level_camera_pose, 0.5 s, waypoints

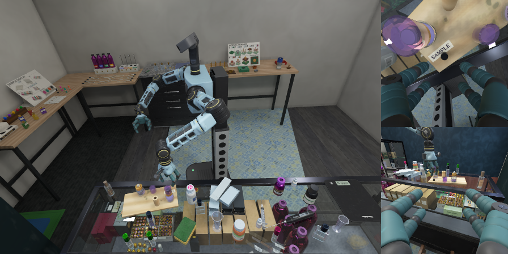R -386 744 1037, 27 10 -96, -96 -2 -27, 67, tips 19 -42 131, 19 41 131, -19 41 131, -19 -41 131. L -180 811 650, 0 100 0, -87 0 49, 48, tips 19 32 131, 19 -32 131, -19 -32 131, -19 32 131. Base. Camera 1786, -5 59 81, 100 8 0
R404686509527510404404498473067t500500500i500500500m500500500r500500500 L455703413500600500413500549048t500500500i500500500m500500500r500500500 B500500500

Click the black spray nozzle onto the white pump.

R404686509527510404404498473066 L455705413500600500413500550048i500501500
